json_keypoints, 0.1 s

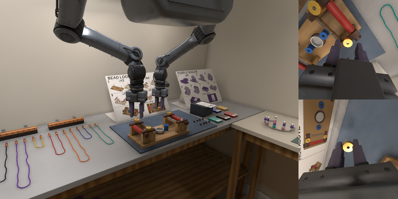R 447 -307 73, 1 0 -100, -86 -51 -1, 24. L 282 -35 126, 0 0 -100, 78 63 0, 38. Base. Camera -459 417 457, 78 -56 -28, -57 -82 2
{"right": {"points": [446.0, -306.7, 192.6, 465.8, -295.4, 72.7, 428.0, -318.0, 72.4]}, "left": {"points": [281.8, -34.6, 246.3, 304.2, -16.9, 126.2, 259.3, -53.2, 126.3]}, "base": [0.0, 0.0, 0.000]}

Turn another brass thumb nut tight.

{"right": {"points": [416.5, -300.5, 212.6, 431.4, -287.2, 92.6, 401.5, -312.7, 92.5]}, "left": {"points": [281.9, -34.7, 246.2, 304.2, -16.9, 126.1, 259.4, -53.1, 126.2]}, "base": [-0.1, 0.0, 0.000]}
